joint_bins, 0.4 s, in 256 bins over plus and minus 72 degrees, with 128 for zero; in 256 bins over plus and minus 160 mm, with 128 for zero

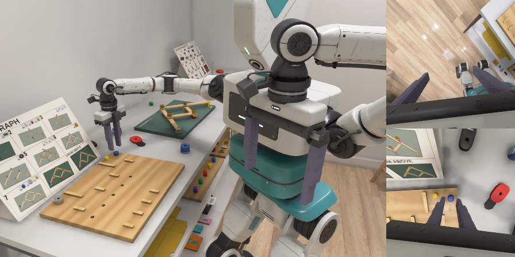R joints 34 80 -25 92 -98 100 73, 396 -530 846, 0 0 -100, -91 -41 0, 32. L joints -9 138 37 105 -39 94 -143, 349 268 1107, 0 0 -100, 0 -100 0, 128. Torso joints 272. Base. Camera 749 570 1442, -51 -74 -43, -82 57 -2

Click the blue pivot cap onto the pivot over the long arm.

122 128 126 128 127 120 128 65 128 128 128 128 128 128 128 255 128 128 128 128
